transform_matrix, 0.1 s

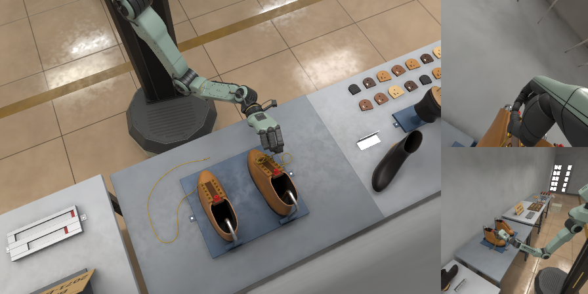R 716 375 178, 89 8 -45, 45 5 89, 0, tips 23 47 129, 26 64 130, 8 54 76, -14 52 67. Camera 1082 100 1236, -38 8 -92, 23 97 -2
matrix: -0.094 0.445 0.890 0.716 0.996 0.054 0.078 0.375 -0.013 0.894 -0.448 0.178; gripper: 0.000; thumb: 0.023 0.047 0.129; index: 0.026 0.064 0.130; middle: 0.008 0.054 0.076; ring: -0.014 0.052 0.067

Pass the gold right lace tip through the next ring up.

matrix: -0.097 0.427 0.899 0.719 0.995 0.042 0.088 0.357 0.000 0.903 -0.429 0.170; thumb: 0.024 0.054 0.126; index: 0.026 0.059 0.127
